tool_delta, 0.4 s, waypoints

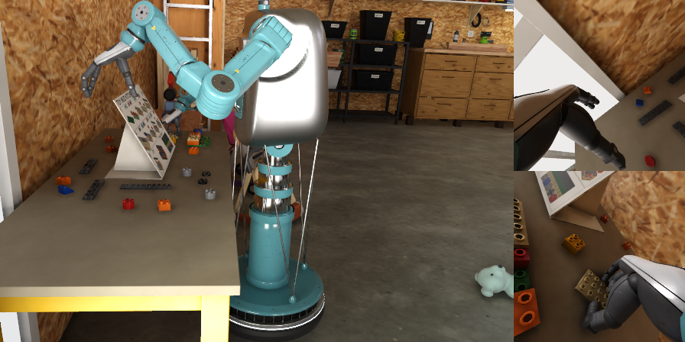R -383 506 2010, 0 100 0, -79 0 -61, 26, tips 16 18 107, 16 76 107, 6 44 68. L -382 182 1186, 0 100 0, 99 0 17, 96, tips 15 12 123, 21 -106 124, 4 -106 125. Base. Camera 1223, 1 31 95, 100 -5 0

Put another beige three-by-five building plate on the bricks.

R500500481500500500485t500505499i501496499m500500496 L500500500
